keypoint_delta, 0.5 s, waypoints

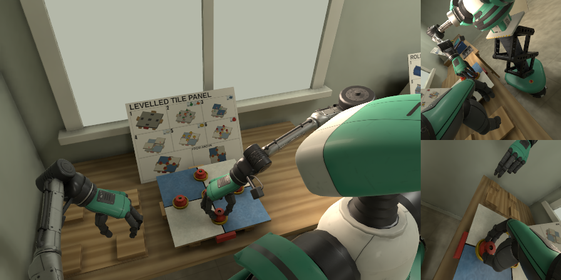R 24 715 588, 1 100 0, -100 1 -8, 25, tips 15 26 124, 25 63 125, 7 68 126, -10 42 58, -22 41 53. L -231 641 466, -1 100 1, -99 -1 -14, 42, tips 15 -18 124, 24 -75 126, 6 -75 125, -10 -40 66, -21 -39 60. Base. Camera 798, 0 60 80, 100 0 0

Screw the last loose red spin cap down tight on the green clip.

R500500503472501473526500527t501515496i498492498m499490497r499501498l500500499 L501500501503499500494499498t499500500i500500500m500500500r500499499l500500500 B500500500
